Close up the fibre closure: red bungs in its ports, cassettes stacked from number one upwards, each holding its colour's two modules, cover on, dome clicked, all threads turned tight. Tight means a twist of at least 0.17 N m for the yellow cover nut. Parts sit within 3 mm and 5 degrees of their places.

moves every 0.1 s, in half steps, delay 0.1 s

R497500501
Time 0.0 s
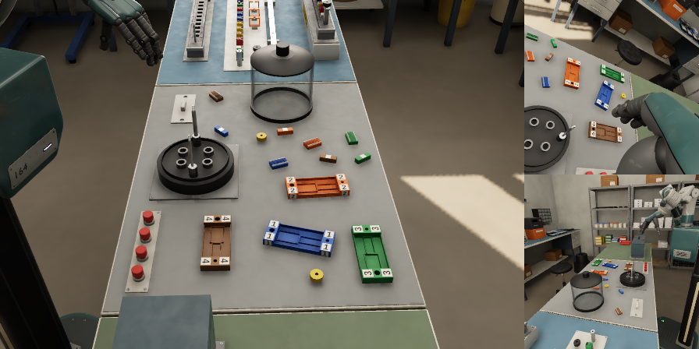C540 R435620491500600501593500464096t515488623i521606624m504606625r487607622l472604602e409560418

Re516510498
Re540528498
Re557542499
Re561548501
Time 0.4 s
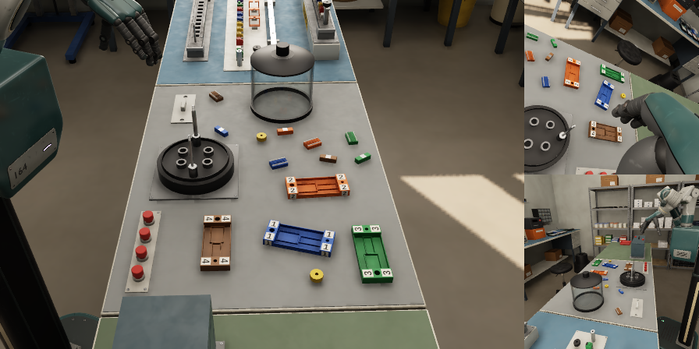C540 R435620491500600500593500464096t515488623i521606624m504606625r487607622l472604602e412562417

Re558550506
Re555554509
Re540542509
hold
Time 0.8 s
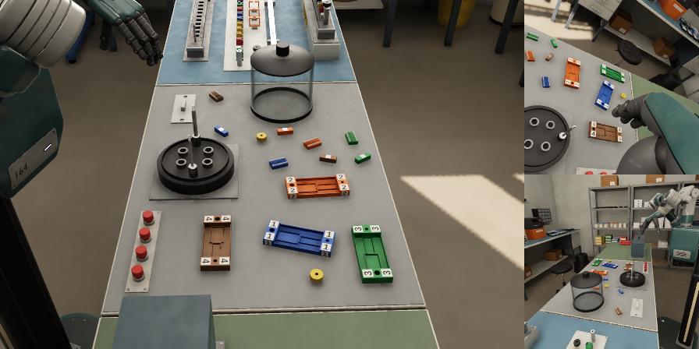C540 R435620491500600501593500464096t515488623i521606624m504606625r487607622l472604602e425573418

hold
R496500500
hold
hold
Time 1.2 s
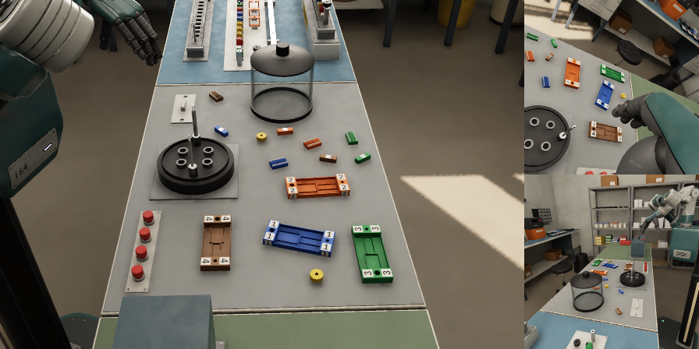C540 R435620491500600500593500464096t515488623i521606624m504606625r487607622l472604602e427575419

hold
Ri501500500r500489501l500498501
Ri502500500m501500500r500458494l502476507
Ri502500500m502500500r502437467l506446496
Rm502500500r503450448l507439468
Rl505462455
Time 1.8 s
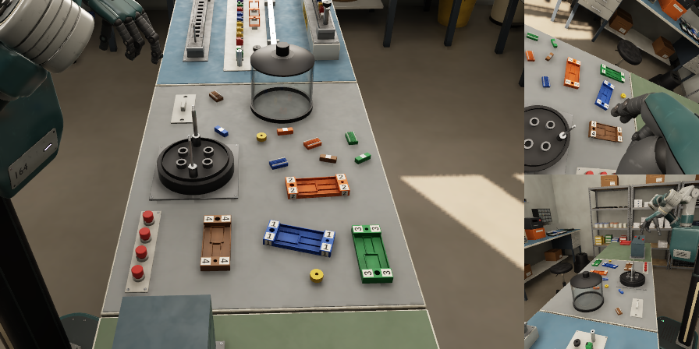C540 R435620491500600500593500464096t515488623i523605624m505606625r488550602l476562605e427575419

Rl501489465
Rl500500486
Rr500501495l501500495
R497494501l501501497
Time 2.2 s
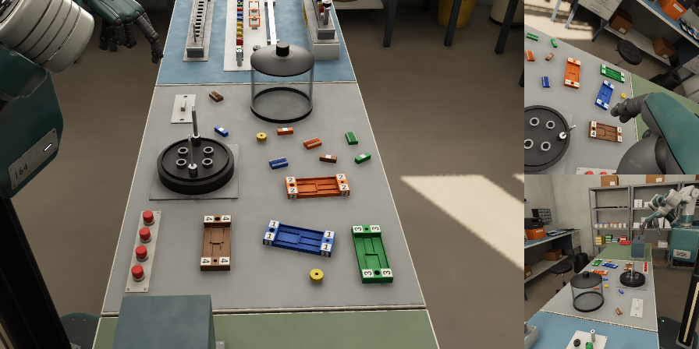C540 R435620491500600500593500464096t515488623i523606624m506606625r490539570l478538563e427575419

R497482501l500501497e502486501
R497466501l500501499e503468499
R497452501e501456498
R498448499e498454499
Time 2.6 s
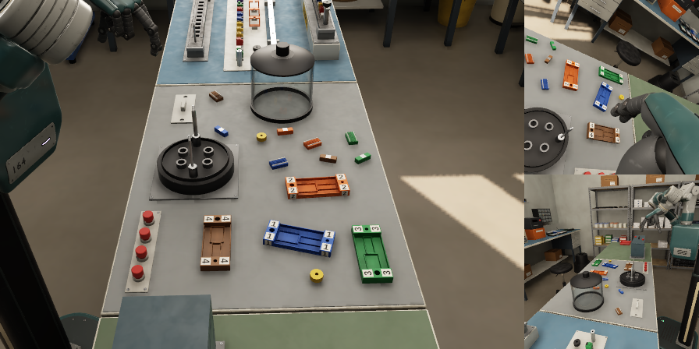C540 R435615491500600501593500464096t515488623i523606624m506606625r490540566l479539560e427572419

R498450499e498456499
R497456501e500458500
R497460501e500458500
R497460501e500458500
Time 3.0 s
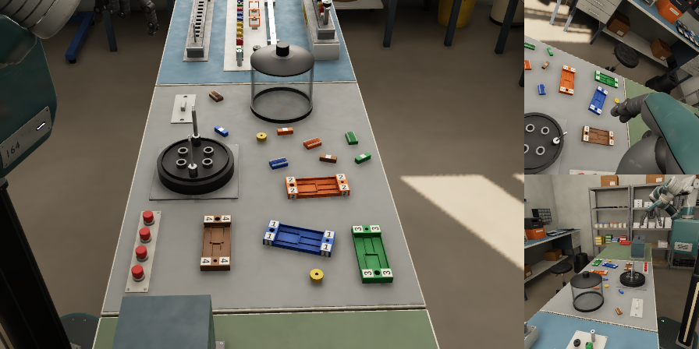C540 R435605491500600500593500464096t515488623i523606624m506606625r490540566l479539560e426562419

R497466501e503462499
R497480501e504472500
hold
hold
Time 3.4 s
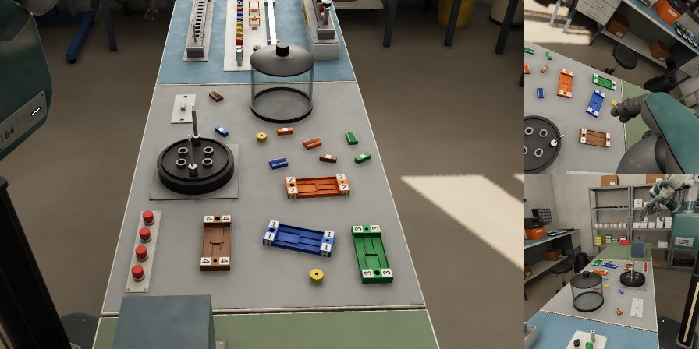C540 R435599491500600501593500464096t515488623i523606624m506606625r490540566l479539560e427554419

hold
hold
hold
B496501505
B486505517
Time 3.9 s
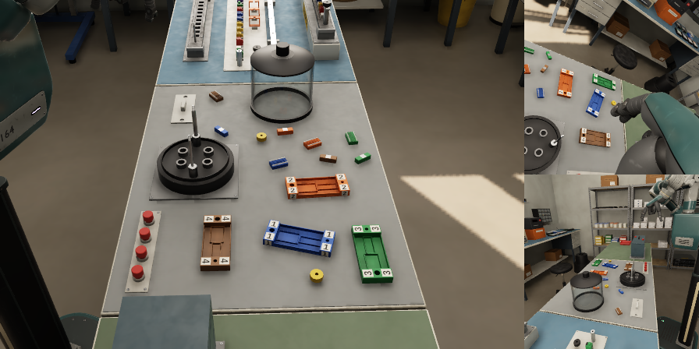C540 R435599491500600501593500464096t515488623i523606624m506606625r490540566l479539560e427554419

R495498502 B471510534
B457514550
B447516562
B442517568
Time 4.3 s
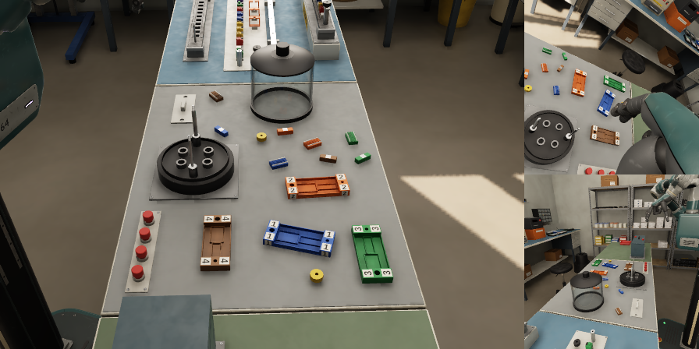C540 R423599503500600501596500472096t515488623i523606624m506606625r490540566l479539560e421554432

B442518568
B446516564
B453514556
B464511543
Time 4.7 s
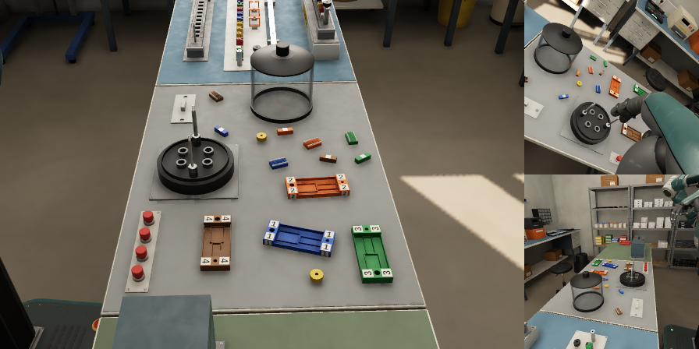C540 R391599530500600500600500491096t515488623i523606624m506606625r490540566l479539560e404554458

B478507527
B492502511
hold
hold
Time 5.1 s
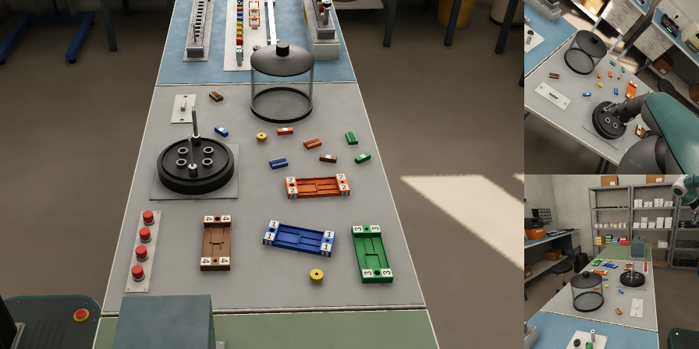C540 R374599539501600500600499500096t515488623i523606624m506606625r490540566l479539560e395554468

hold
hold
hold
hold
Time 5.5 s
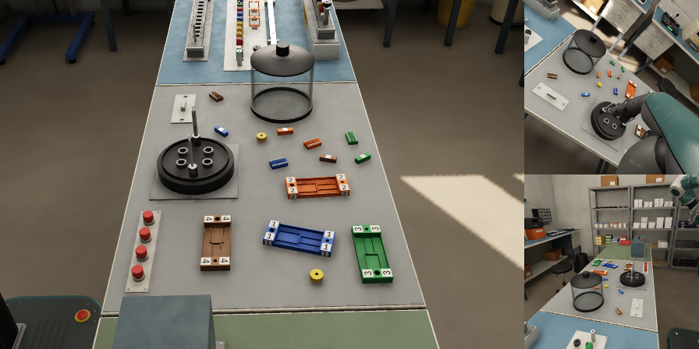C540 R377599538500600501600500500096t515488623i523606624m506606625r490540566l479539560e396554468

hold
hold
hold
R499502497i500498501
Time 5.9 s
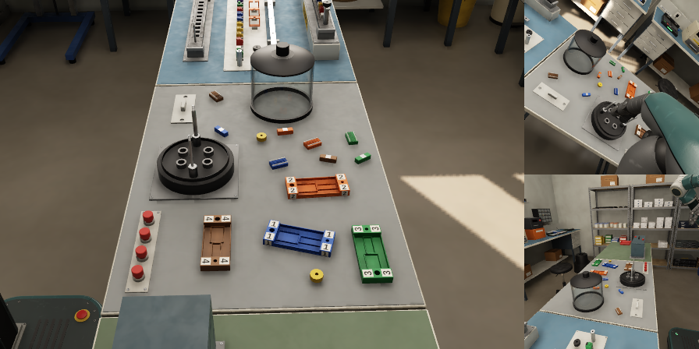C540 R377599538500600501600500500096t515488623i523606624m506606625r490540566l479539560e396554468

R507514485500502500500t500506501i500491501m500494500e501492483
R518530469500506500500t500511501i500486501m500488500e498480460
R540554441500510500500t500511501i501488500m500488500e489462427
R559578417500514500500t500512500i501490500m500488500e473446405
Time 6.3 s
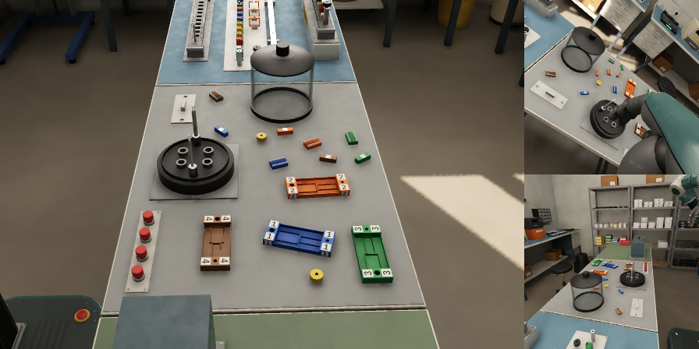C540 R379602535500600500600500498089t515494624i523596626m506600625r490540566l479539560e396552464

R571592400500518500500t500512500i500489500m500488500e484464403
R573596395500520500500t500513500i500489500m500488500
R575598396500518500500t500513500i500489500m500488500
R574600397500518500500t500511500i500489500m500488500
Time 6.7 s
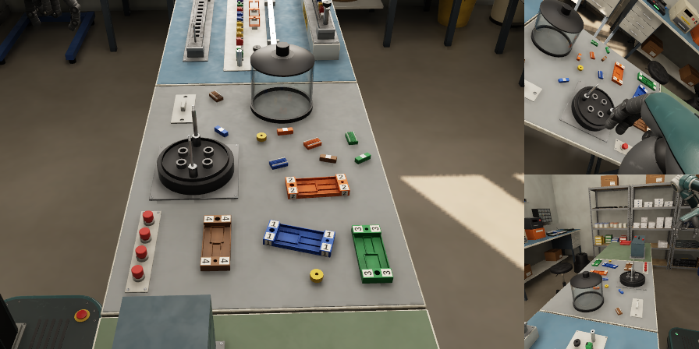C540 R393621516500600501599500486059t515509624i524582626m506584625r490540566l479539560e395547445

R572600398498518499500t500510500i500494500m500489500
R572600398499520497500t500502500i500495500m500495500e535546432
R574598399499520497500t500502500m500497500
R574598399498518499500t500502499i500497499m500498499
